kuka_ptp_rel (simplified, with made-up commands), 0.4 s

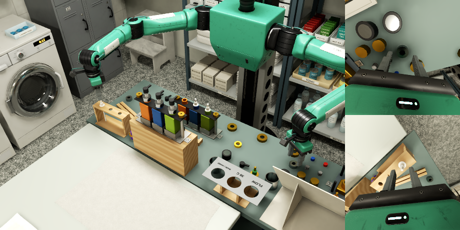R joints 95 33 -89 50 -89 95 46, 779 -365 173, 1 1 -100, -49 -87 -1, 34. L joints 107 81 -118 104 -90 78 -7, 498 521 48, 1 0 -100, -50 -87 0, 52. Torso joints 617. Base. Camera 1535 810 1162, -56 -52 -65, -64 77 -7

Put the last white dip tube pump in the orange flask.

R: PTP_REL {A1 -2.15, A2 0.42, A3 -0.20, A4 1.08, A5 -0.45, A6 -2.22, A7 0.60}
